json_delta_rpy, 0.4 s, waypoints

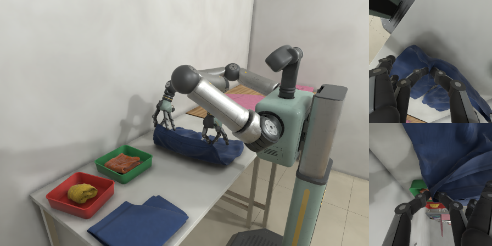R 699 105 161, 6 55 -84, -100 0 -7, 0, tips 0 -8 146, 23 104 128, 0 8 148, -23 90 139. L 354 96 158, 5 -5 -100, 75 67 1, 0, tips 0 8 146, 23 -78 145, 0 -9 148, -23 -78 145. Base. Camera -181 1097 764, 52 -75 -41, -82 -57 0

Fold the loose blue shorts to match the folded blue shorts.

{"right": {"position": {"x": 0.1, "y": -23.1, "z": 25.1}, "rotation": {"roll": -2.2, "pitch": -1.2, "yaw": 0.1}, "thumb": {"thumb_x": 0.0, "thumb_y": 26.7, "thumb_z": -15.8}, "index": {"index_x": 0.0, "index_y": 0.0, "index_z": 0.2}, "middle": {"middle_x": 0.0, "middle_y": -41.0, "middle_z": -27.9}, "ring": {"ring_x": 0.0, "ring_y": 4.9, "ring_z": -3.9}}, "left": {"position": {"x": -0.7, "y": -19.3, "z": 25.9}, "rotation": {"roll": 0.1, "pitch": 0.0, "yaw": 17.4}, "thumb": {"thumb_x": 0.0, "thumb_y": -27.4, "thumb_z": -16.7}, "index": {"index_x": 0.0, "index_y": -0.1, "index_z": -0.1}, "middle": {"middle_x": 0.0, "middle_y": 39.5, "middle_z": -26.7}, "ring": {"ring_x": 0.0, "ring_y": 0.1, "ring_z": 0.1}}}
